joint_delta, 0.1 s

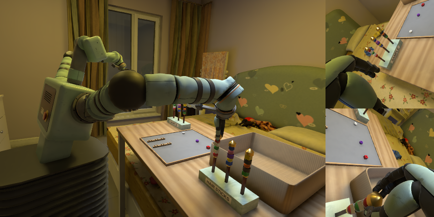R joints 93 127 -86 93 155 -69 -27, 422 -559 971, 0 0 -100, 91 42 0, 24, tips 13 21 104, 18 57 106, 3 58 105. L joints -15 135 46 95 154 -63 6, 531 239 1077, 0 0 -100, -77 64 0, 81, tips 13 10 103, 18 -89 104, 3 -90 105. Torso joints 138. Base. Camera -140 -858 1209, 66 71 -23, 74 -67 5

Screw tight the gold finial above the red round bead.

R499501501501499500501493t500504500i500495500m500495500 L501500500501500500501500 B500500500
